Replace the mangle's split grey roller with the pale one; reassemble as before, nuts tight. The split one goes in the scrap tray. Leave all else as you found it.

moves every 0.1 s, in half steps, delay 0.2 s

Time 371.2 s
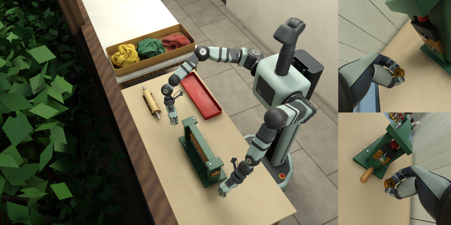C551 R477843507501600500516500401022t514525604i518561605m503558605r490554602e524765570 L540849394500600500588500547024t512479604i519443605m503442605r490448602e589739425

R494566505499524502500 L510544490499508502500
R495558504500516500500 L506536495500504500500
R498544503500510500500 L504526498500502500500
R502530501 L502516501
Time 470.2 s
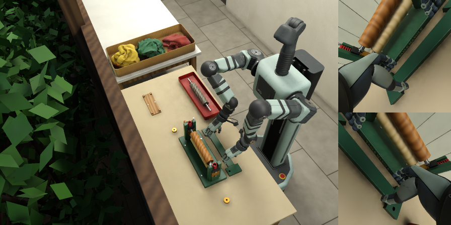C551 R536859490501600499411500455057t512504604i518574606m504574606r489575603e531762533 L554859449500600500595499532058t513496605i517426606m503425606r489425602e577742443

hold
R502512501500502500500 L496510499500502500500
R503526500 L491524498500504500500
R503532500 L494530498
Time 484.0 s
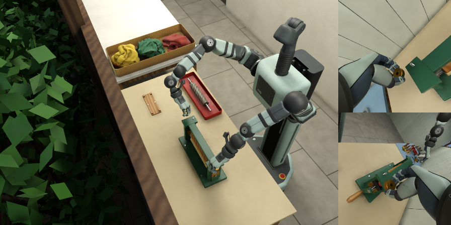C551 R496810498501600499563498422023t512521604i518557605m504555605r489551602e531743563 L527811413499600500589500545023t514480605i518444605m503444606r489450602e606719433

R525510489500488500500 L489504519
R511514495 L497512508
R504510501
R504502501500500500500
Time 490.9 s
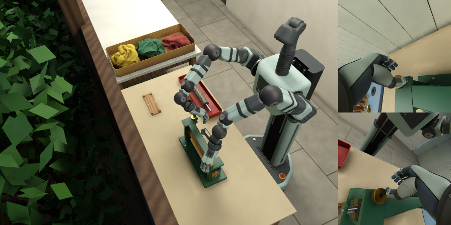C551 R513817489500600500598500479030t512524603i518566605m504567605r489567602e534743543 L518817418500600500553500585041t520487605i517433605m503433606r489433602e587727448

R482500524t500489500 L521498481t494500500
R494498528t505497500 L515498473t493498500
R507498528t506501500 L504498468t493495499
R515498523 L491498468t494493499
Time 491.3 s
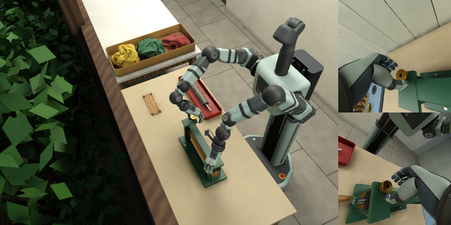C551 R508817492501600500598499479045t507509604i518566605m504567605r489567602e533745543 L522817415501600500553500584048t517494605i517433605m503433606r489433602e590725446

R523500517t503504500 L479498477t497490499
R528500509t502504500 L470498490t500490500
R531500498t502506500 L468498504t504490500
R529498487t501508500 L473498517t507492501
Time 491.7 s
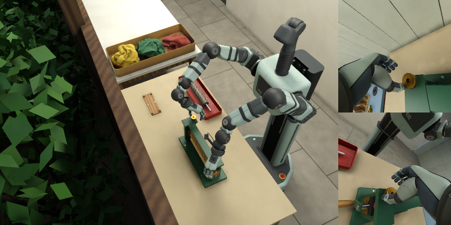C551 R511817496500600499598500479047t512507604i518566605m504567605r489567602e534742547 L521817410501600500553499585046t506492603i517433605m503433606r489433602e589726444

R524500478t499509500 L480500527t510496501
R514500471t496510500 L490502534t510502501
R501500468t492508500 L501502536t509507501
R489500467t489504500 L515504531t506510502
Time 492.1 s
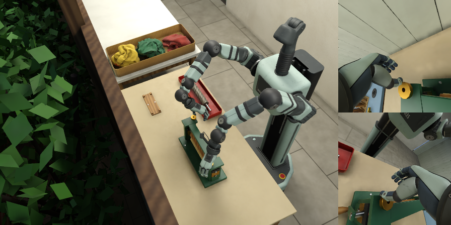C551 R515817494500600500598500478043t521511604i518566605m504567605r489567602e535740547 L515816412500600500553500585031t510477603i517433605m503433606r489433602e586728446

R479500475t487497500 L524504518t502512502
R471502486t488491501 L528502509t498511501
R462502507t492488501 L527500507t496507500
R456502532t496487501 L528498513t495504500
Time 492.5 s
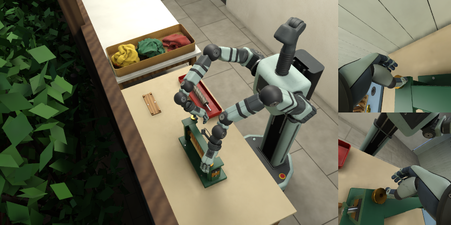C551 R513817489500600500598500479030t512524603i518566605m504567605r489567602e534743543 L518817417500600500553500585041t519487605i517433605m503433606r489433602e587727448

R463500540t500489500 L518496516t495501500
R484498525t503494500 L511496513t497498500
Rt505499500 Lt498497500
Rt505502500 Lt499497500
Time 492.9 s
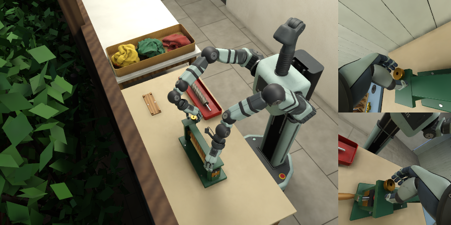C551 R505817494500600500598499479043t506511604i518566605m504567605r489567602e532746544 L522817420500600500553500585046t514492605i517433605m503433606r489433602e590724448

hold
Rt502502500 L501500498
hold
R503500500
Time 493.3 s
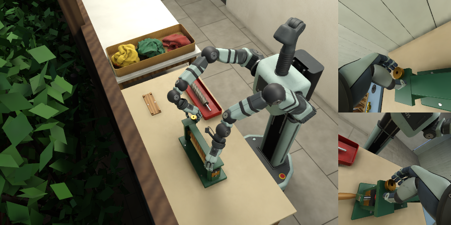C551 R505817494500600500598500479043t511511604i518566605m504567605r489567602e532746544 L523817420501600500553500585043t512489605i517433605m503433606r489433602e590724449

R503500500
hold
hold
R518498509 L504500481
R535498516 L506500462
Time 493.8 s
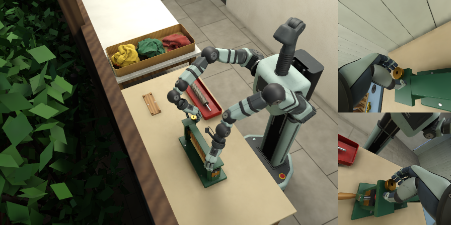C551 R505817494500600500598500479042t512512604i518566605m504567605r489567602e532747544 L523817420501600500553500585043t512489605i517433605m503433606r489433602e590724449

R538498516 L504500458
R533498509 L496498465
R530500500 L483498473t501495499
R529500491t501505500 L473498483t502493499
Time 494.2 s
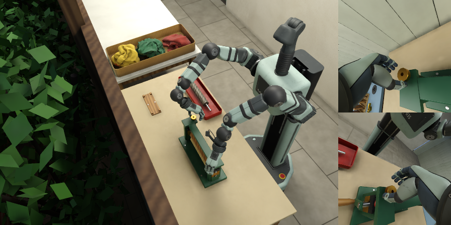C551 R509817496500600499598500479043t512511604i518566605m504567605r489567602e534742547 L523817415501600500553499585045t512491605i517433605m503433606r489433602e590725445

R523500482t499507500 L468498496t505491500
R516500475t497508500 L466498512500500503500t508491500
R507500470t494508500 L473500527t511494501
R498500469t490506500 L482500539t512500501
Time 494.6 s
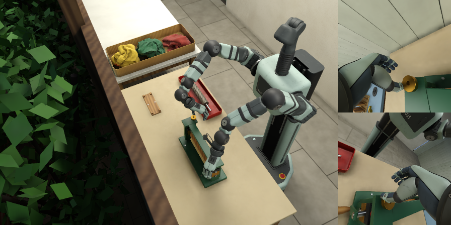C551 R515817495500600500598500478046t518508604i518566605m504567605r489567602e535740548 L519817409501600500553500585043t505489603i517433605m503433606r489433602e588728444

R485500474t488501500 L499504539t510506501
R477502481t488495500 L514504535t506510501
R474502491t491491500 L527502525t502511501
R474500501t495489501 L535500513t498511501
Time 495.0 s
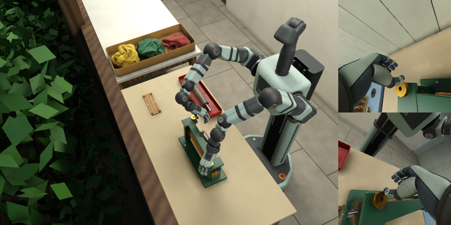C551 R515817490500600500598500479032t515522604i518566605m504567605r489567602e535742544 L515817415500600500553500585032t517478603i517433605m503433606r489433602e586728447

R478498513t499490501 L534498498t496508501
R484498518t504496500 L529498484t495505501
R492498524t506499500 L519498474t495502500
R500500527 L507498470t495499500
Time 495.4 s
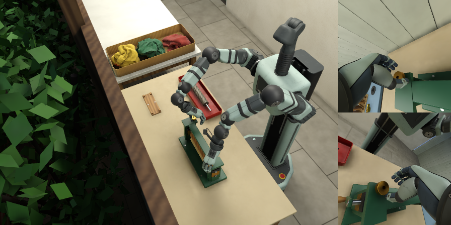C551 R509818489500600500598500479041t506513604i518566605m504567605r489567602e533746542 L521817417500600500553500585044t519490604i517433605m503433606r489433602e589725447

R510500527t505502500 L493498472t496497500
R519500524t504503500 L483498480t498494500
R528500516 L474498488t500492500
R532500504t503505500 L470498497t503490500
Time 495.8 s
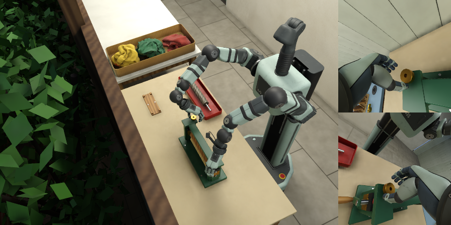C551 R508818494500600499598500479045t511509604i518566605m504567605r489567602e533744545 L523817412500600500553499585050t511496605i517433605m503433606r489433602e590725444

R530498490t501506500 L470498510t507490500
R523498482t499506500 L472500521t511492500
R516500475t496507500 L481500533t513497501
R507500470t492506500 L493502540t512503501
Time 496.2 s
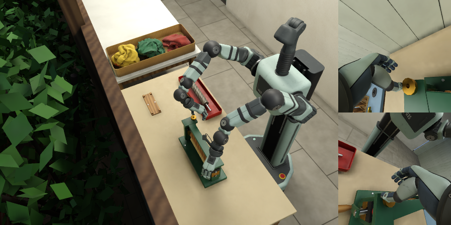C551 R514818496500600500598500479045t517509604i518566605m504567605r489567602e535740547 L518817410500600500553500585041t503487603i517433605m503433606r489433602e587728444

R494500468 L510504537t509508502
R484500471t488499500 L520504527t504510501
R473500480t487493500 L526502512t499507501
R468502494t489489501 L528502503t496505500
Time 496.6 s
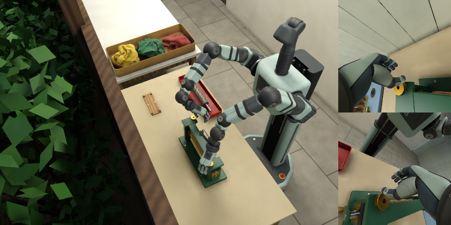C551 R515817491501600500598499479033t520521604i518566605m504567605r489567602e535741545 L516817416500600500554500584036t517482604i517433605m503433606r489433602e586728448

R468502509t493486501 L528500493t494503500
R477500521t498487501 L523496485t493501500
R490498527t504495500 L519496477t492499500
R503498527t506500500 L514496471t493496500
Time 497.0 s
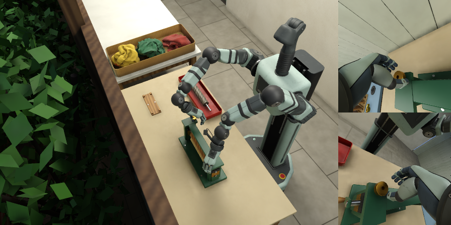C551 R509818489500600500598500479039t506515604i518566605m504567605r489567602e533746542 L521818417500600500553500585045t518491605i517433605m503433606r489433602e589725447

R512498524t506502500 L517498477t494494499
R519500521t504503500 L521500495t497494499
R527500515 L515500521t501498500
R532498506t502505500 L503496537t503500500
